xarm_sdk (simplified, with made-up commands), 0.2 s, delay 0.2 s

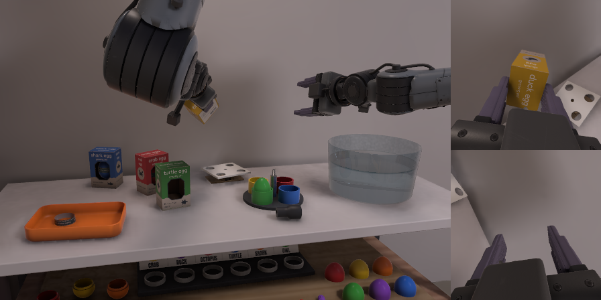R 474 -21 232, 93 28 -23, 29 -19 94, 64. L 520 243 232, 90 -24 -36, -42 -70 -58, 50. Base. Camera -522 402 371, 95 -21 -25, -21 -98 0
right.set_servo_cartesian([474.2, -20.6, 232.2, 103.6, -15.2, 103.0])
right.set_gripper_position(582)
left.set_servo_cartesian([519.8, 243.4, 232.2, -122.0, -46.8, -80.3])
left.set_gripper_position(455)
base.move(0.0, 0.0, 0.0)

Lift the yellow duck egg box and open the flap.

right.set_servo_cartesian([474.6, -20.5, 232.4, 103.6, -15.2, 103.1])
left.set_servo_cartesian([509.8, 136.4, 236.2, -108.7, -23.4, -108.9])
left.set_gripper_position(438)
